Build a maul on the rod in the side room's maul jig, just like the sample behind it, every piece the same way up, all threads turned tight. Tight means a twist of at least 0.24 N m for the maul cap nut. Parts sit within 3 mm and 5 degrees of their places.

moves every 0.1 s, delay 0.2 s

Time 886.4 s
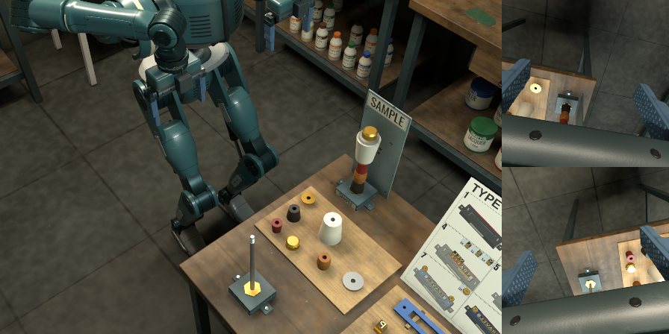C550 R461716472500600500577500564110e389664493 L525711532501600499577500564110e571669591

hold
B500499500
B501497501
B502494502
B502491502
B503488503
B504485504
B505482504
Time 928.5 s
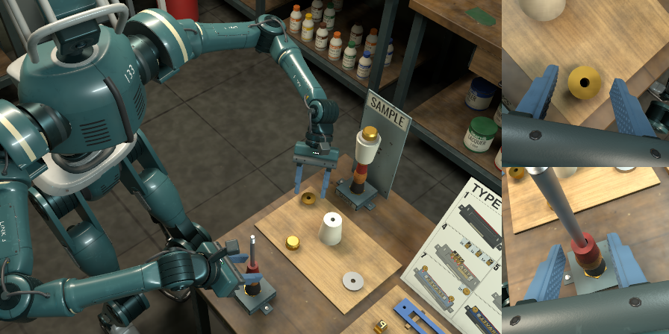C550 R500763399564565540553499415046e389736368 L540788466487582444403500523056e513731564

R463491466
R461493463 L500501500
R461495463
R461497465
R464497470
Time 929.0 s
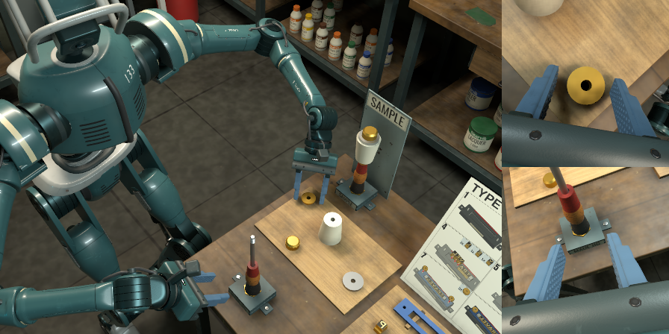C550 R480758381565565540553499415046e369732365 L539791466487582444403500522056e513732563

R469496474
R479498483
R488498491
R495500496
R498500498
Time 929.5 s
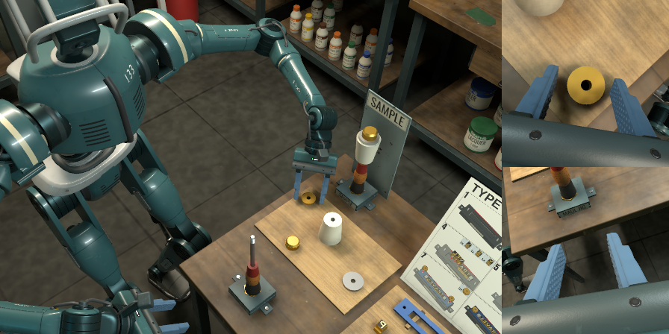C550 R465756368564565540553500415046e357729366 L539791466488582444403501522056e513731563

R500500500
hold
L500500500500500500460
L500500500500500500460
L500500500500500500460
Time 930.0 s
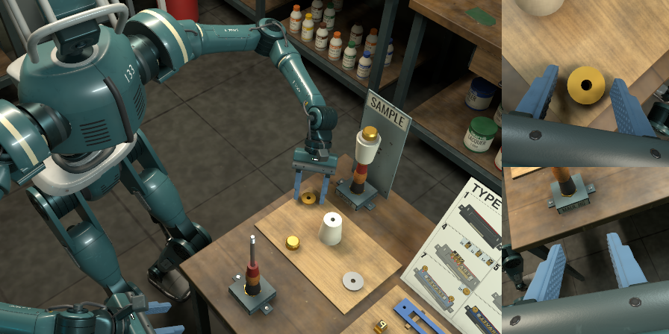C550 R464756367564565540553500415046e357729366 L539791466488582444403501522051e513731563

L500500500500500500460
L500500500500500500490
L500500500500500500490
L500499500500500500490
L499495499
L497489496
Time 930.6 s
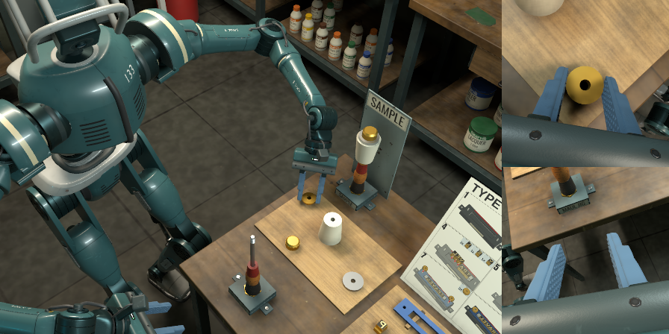C550 R464756367564565540553500415046e357729366 L539791466488582444403501522037e513731563

L493479488501502500500
L487471480501504500500
L480466470500505500500
L476464463500507500500
L474463459500508500500
